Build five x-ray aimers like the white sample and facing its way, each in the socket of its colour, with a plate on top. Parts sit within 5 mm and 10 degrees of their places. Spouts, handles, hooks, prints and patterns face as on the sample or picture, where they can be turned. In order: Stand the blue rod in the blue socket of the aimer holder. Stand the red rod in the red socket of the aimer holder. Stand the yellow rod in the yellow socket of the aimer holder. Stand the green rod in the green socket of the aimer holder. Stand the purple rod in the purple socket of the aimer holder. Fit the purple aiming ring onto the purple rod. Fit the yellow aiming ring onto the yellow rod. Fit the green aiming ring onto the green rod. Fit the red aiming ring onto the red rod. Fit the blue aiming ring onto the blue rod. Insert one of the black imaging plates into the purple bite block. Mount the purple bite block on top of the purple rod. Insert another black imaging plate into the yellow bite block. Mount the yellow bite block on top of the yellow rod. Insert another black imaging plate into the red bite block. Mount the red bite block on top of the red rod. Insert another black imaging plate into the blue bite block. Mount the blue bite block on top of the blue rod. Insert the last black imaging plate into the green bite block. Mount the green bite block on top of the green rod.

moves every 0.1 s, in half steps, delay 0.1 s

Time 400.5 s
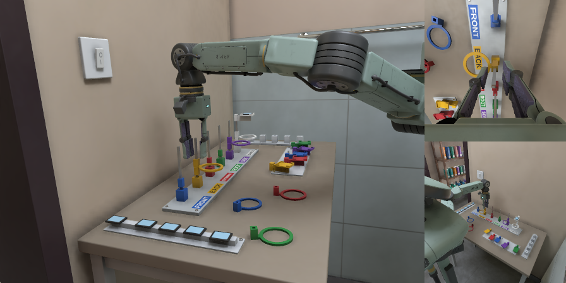C513 R487548457500600500407500537030e560496405

R502430493
R505450462500496500500
R512476427500492500500
R523504403500488500500
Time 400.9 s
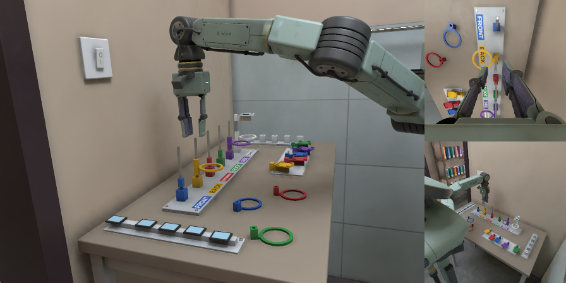C513 R488535451500600500406500535030e565491403

R532524401500486500500
R541538401500484500500
R544542406500484500500e558518429
R547544408500484498500e552542429
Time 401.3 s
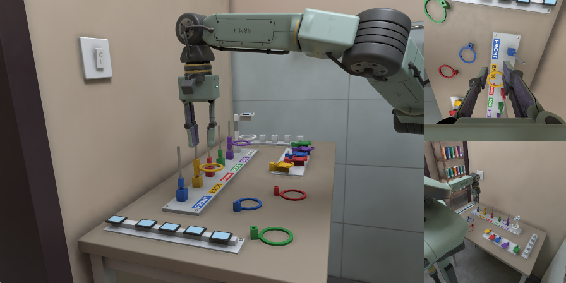C513 R495541430499600500403499525030e577493387

R547546409500484498500e555546432
R548548413500484498500e563534440
R548548413500484498500
R549548411500484500500
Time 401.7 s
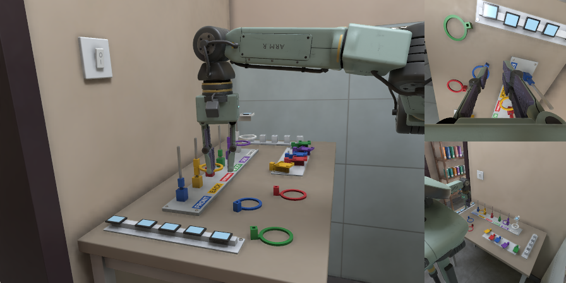C513 R506551410500600500401500513030e590502374

R547546416500484500500
R540542430500488500500
R531538445500492498500
R518528466500496498500
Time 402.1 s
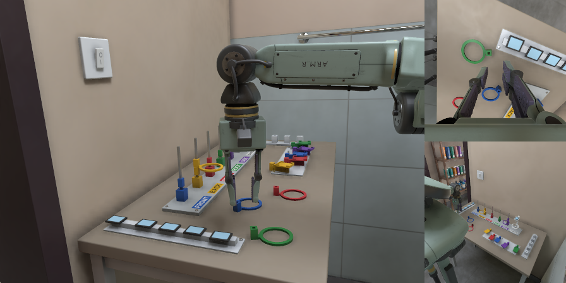C513 R515560393500600500400500503030e602506367

R510520483
R505514495
R502510500
hold
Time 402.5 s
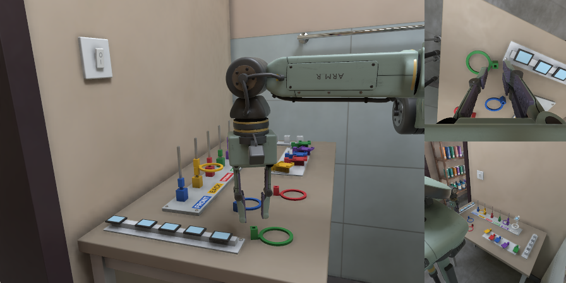C513 R517565390500600500400500502030e604507366

hold
hold
R500508500
R500520500
R500530498
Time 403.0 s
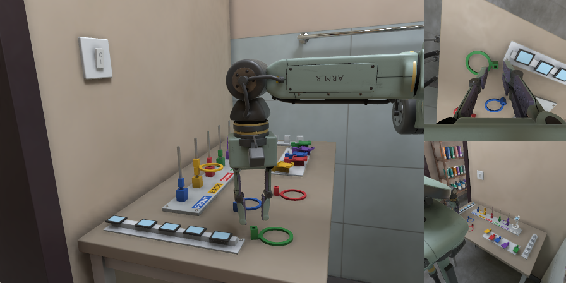C513 R517565390500600500400500502030e604508366

R500532498
R500524500
R500516500500498500470
R500508500
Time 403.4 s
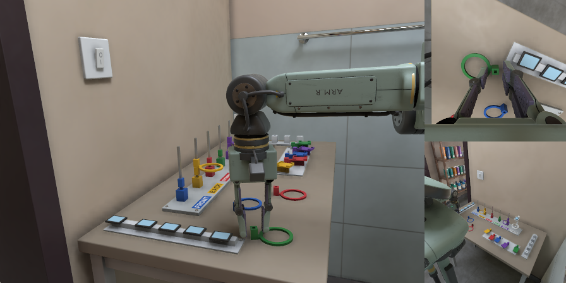C513 R517572390500600500400500502030e604511365

hold
hold
R500500500
hold
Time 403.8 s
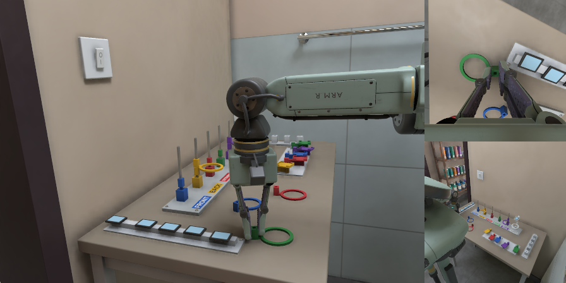C513 R517573390500600500400500501014e604511365

hold
R500486500
R499472504
R498458517500502500500
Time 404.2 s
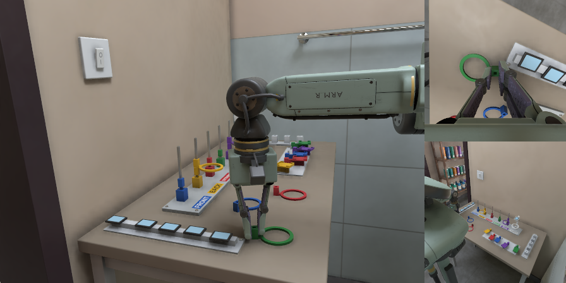C513 R517572390500600500400500501013e604510365

R495452536
R492454566500504500500
R490462589500508500500
R489464602500510500500
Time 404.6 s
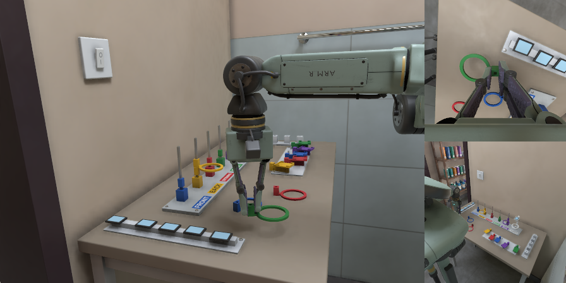C513 R516561401500600500400500503013e599504369

R490468598500510500500
R488468600500510500500
R489468602502510500500e447488534
R488470600502510500500
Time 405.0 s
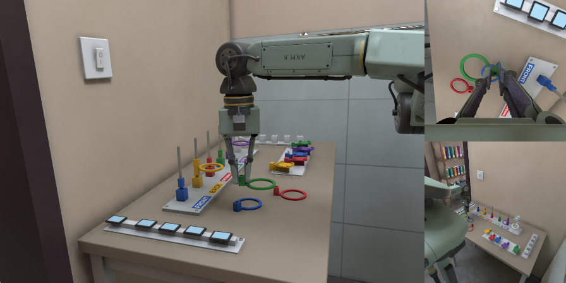C513 R513554422500600499401500511013e588499376

R488468600500510500500
R489466602500512500500
R488468600500512500500e438508547
R488470600502510500500e436514549
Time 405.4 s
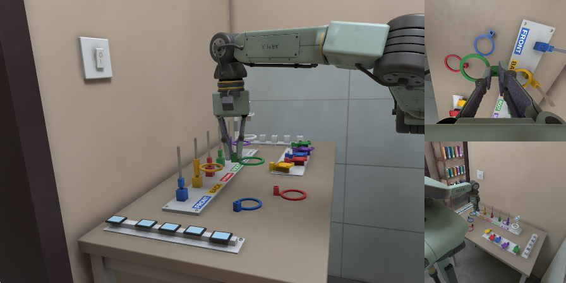C513 R511547445500600499402500520013e576497386

R488472600502510500500e445498558
R489468602500510502500e451484566
R488468600500510502500
R488468600500510500500
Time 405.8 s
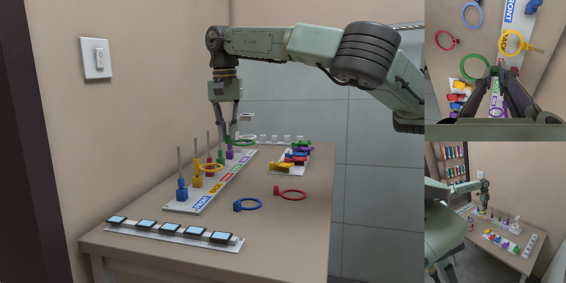C513 R509540467500600499404500527013e564495401

R488470600500510500500
R488470598500510502500
R488474592502510501500
R491480579
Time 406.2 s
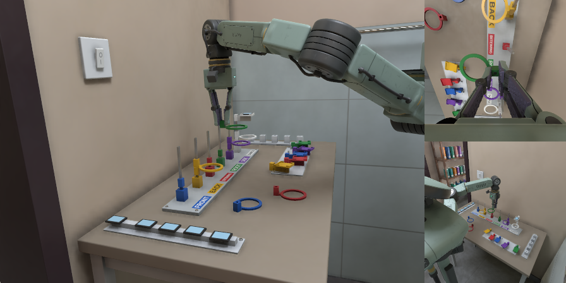C513 R506533488500600499406501534013e556492419

R494486564500504502500
R494494543
R496502524
R499508511
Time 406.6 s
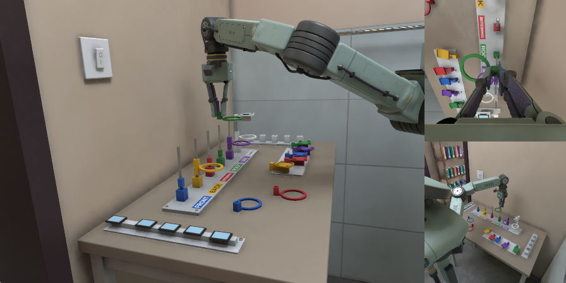C513 R505531500500600500407500537013e554491428

R501508504
hold
hold
hold
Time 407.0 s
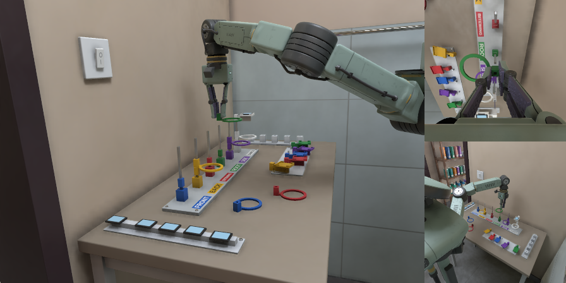C513 R505532501500600500407500537013e553491428

R497508495
R496514491
R498516490
R499514494
R500516498
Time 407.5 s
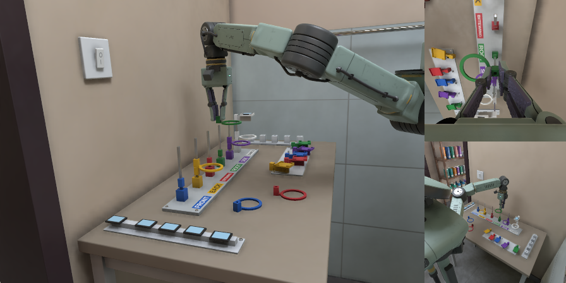C513 R504534500500600500407500537013e553492426

R500518500
R500530500
R500544500
R500556500
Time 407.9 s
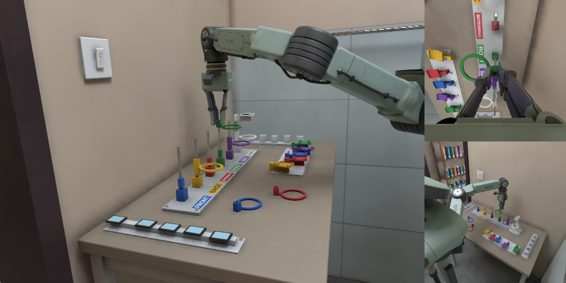C513 R504539499499600500407499537013e553495425

R500560500
R500560498500500498500
R500558498
R500548500
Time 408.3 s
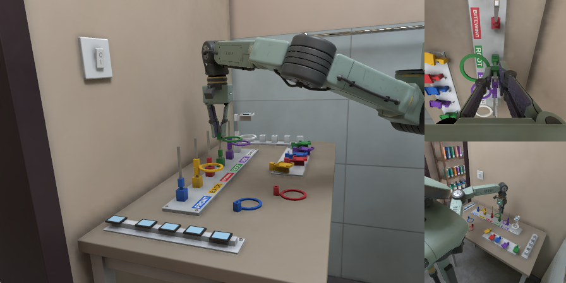C513 R504549500500600500407500537013e551498423

R500538500e492524494
R500528500
R500524498
hold
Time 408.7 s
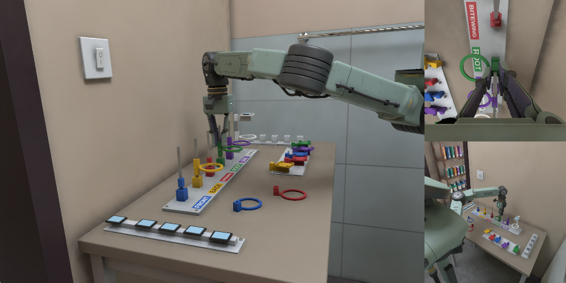C513 R504556500500600500407500537013e550502422

R500514500
hold
hold
R500508498
R500504498500500498517
